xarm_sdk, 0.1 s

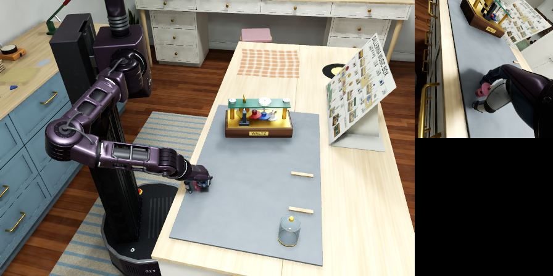R 273 -405 900, 0 0 -100, 89 45 0, 37, tips 12 14 105, 20 65 106, 5 64 105, -9 34 55, -18 33 50. Base. Camera 282 -1135 1704, 3 77 -64, 100 -8 -5
arm.set_servo_cartesian([273.4, -404.9, 900.5, 179.9, -0.1, 116.9])
arm.set_gripper_position(393)
arm.move_thumb(12.5, 14.4, 104.5)
arm.move_index(19.8, 64.7, 105.5)
arm.move_middle(5.0, 63.9, 105.3)
arm.move_ring(-8.6, 33.9, 55.2)
arm.move_little(-18.1, 33.0, 49.8)
base.move(0.0, 0.0, 0.0)

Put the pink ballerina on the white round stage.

arm.set_servo_cartesian([273.4, -404.9, 900.6, 179.9, -0.1, 116.9])
arm.set_gripper_position(320)
arm.move_thumb(12.5, 19.4, 104.5)
arm.move_index(19.8, 59.7, 105.5)
arm.move_middle(5.0, 58.9, 105.3)
arm.move_ring(-8.7, 33.4, 55.3)
arm.move_little(-17.8, 33.1, 49.8)
base.move(0.1, 0.1, 0.0)
